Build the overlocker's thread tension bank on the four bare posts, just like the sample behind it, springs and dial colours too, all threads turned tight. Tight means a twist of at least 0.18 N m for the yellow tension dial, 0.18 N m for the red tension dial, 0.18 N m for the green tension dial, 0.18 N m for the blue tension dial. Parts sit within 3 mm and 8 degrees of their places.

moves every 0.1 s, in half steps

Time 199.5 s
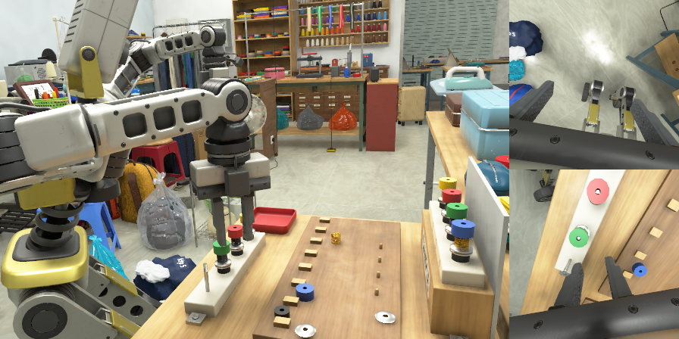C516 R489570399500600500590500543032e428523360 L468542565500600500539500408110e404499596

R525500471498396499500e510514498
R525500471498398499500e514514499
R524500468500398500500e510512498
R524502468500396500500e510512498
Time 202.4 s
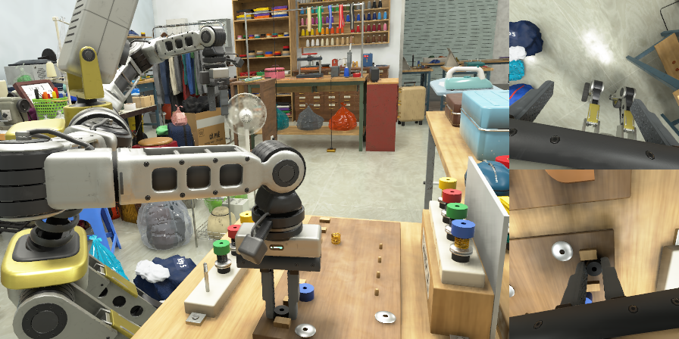C516 R505589379500600500401500517021e436529360 L468542565500600500539500408110e404499596

R500488500
R500470500
R492446504500480500500
R478426510500444500500
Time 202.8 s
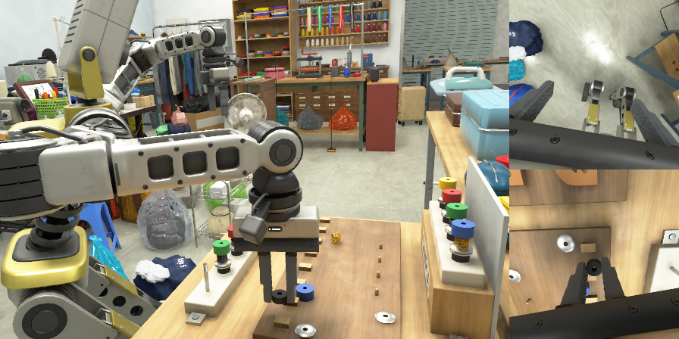C516 R504581379500600500400500506021e435529360 L468542565500600500539500408110e404499596

R463426519500416500500e471504497
R451446524500404500500e466506497
R441468526500400500500e459504499
R436484530500398503500e453502500
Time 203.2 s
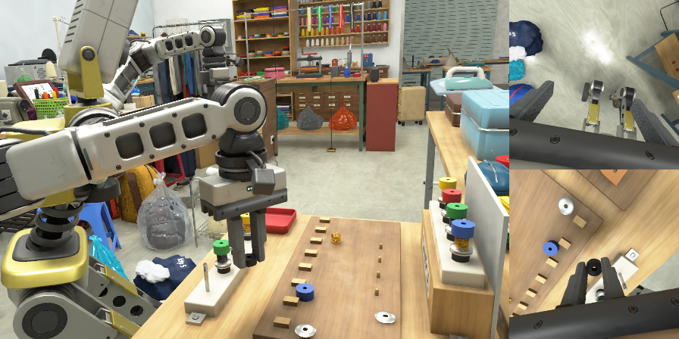C516 R493570385501600500421500438021e428529359 L468542565500600500539500408110e404499596

R432496531500404503500e445494503
R430502533502414501500e438486508
R441508529500434500500e447494507
R459512520500462500500e466504506
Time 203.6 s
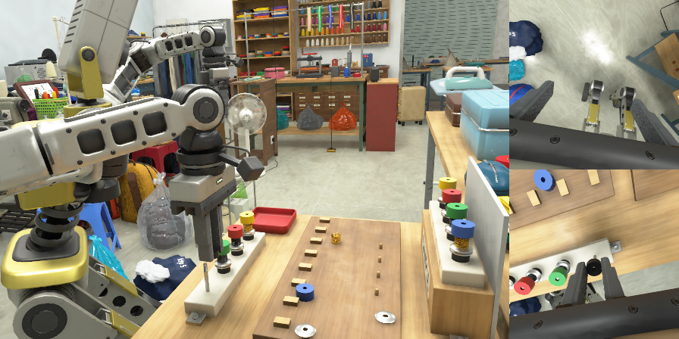C516 R480571391501600499464500407021e416528360 L468542565500600500539500408110e404499596

R478514510502486501500
R492512504
R499508502500500500500
hold
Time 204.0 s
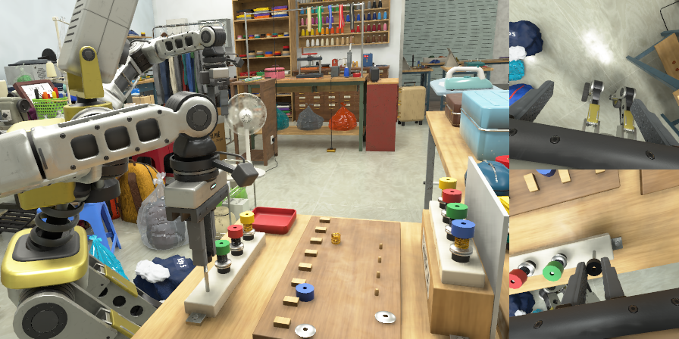C516 R477573392500600500470500405021e413528361 L468542565500600500539500408110e404499596

hold
hold
R500504500
R500508500
R498514499
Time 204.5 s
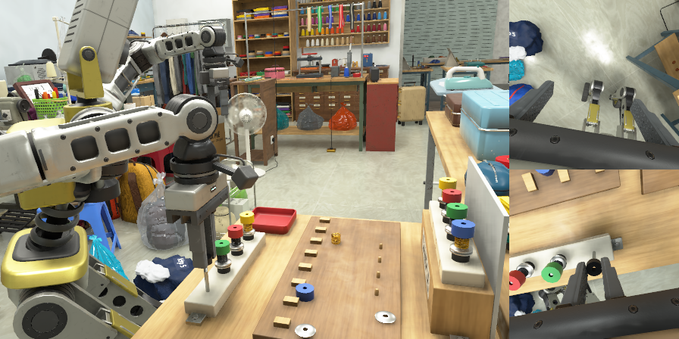C516 R477574392500600500470500405021e413528361 L468542565500600500539500408110e404499596

R500516500
R500514500
R500512500
R500510500
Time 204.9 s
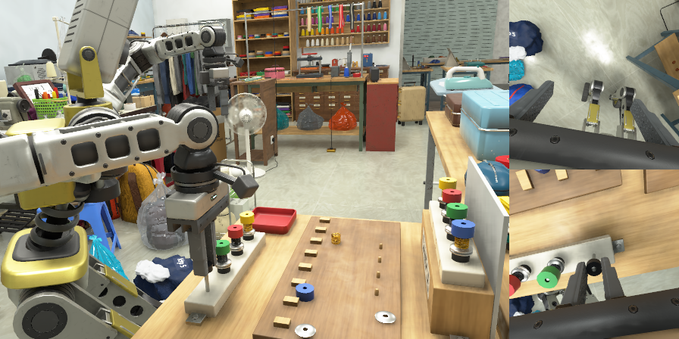C516 R477578392500600500470500405021e412528361 L468542565500600500539500408110e404499596

R500510500
hold
hold
hold
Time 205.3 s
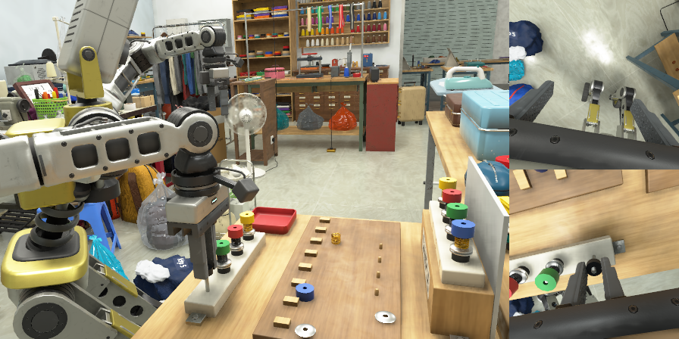C516 R477579392500600500470500405021e412528361 L468542565500600500539500408110e404499596

R500510500
R500522500
R500530500
R500530500
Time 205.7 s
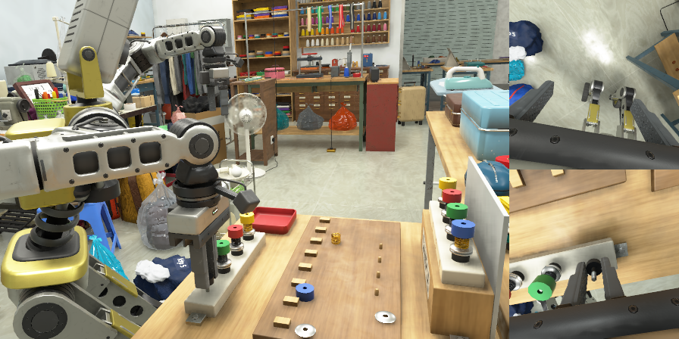C516 R477584392500600500470500405021e412528361 L468542565500600500539500408110e404499596

R500522500
R500514500500500500510
R500506500500500500509
R500500500
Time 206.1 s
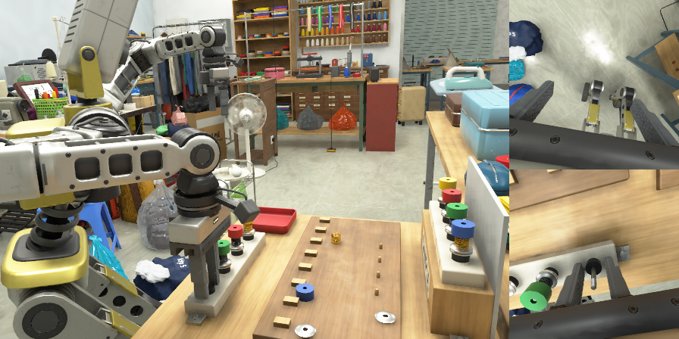C516 R477586392500600500470500405030e412528361 L468542565500600500539500408110e404499596

R500482500
R501462498e500504500
R505436497e510508498
R516422490500500500508
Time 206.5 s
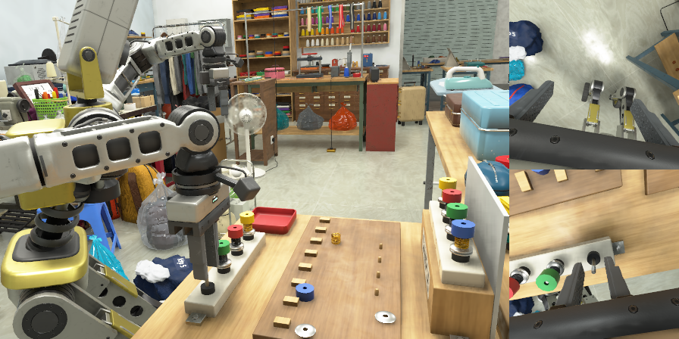C516 R478576391500600500470500405030e412529361 L468542565500600500539500408110e404499596

R545440472500504500500
R572470456500506500500
R586492447499508502500
R588500446500510500500
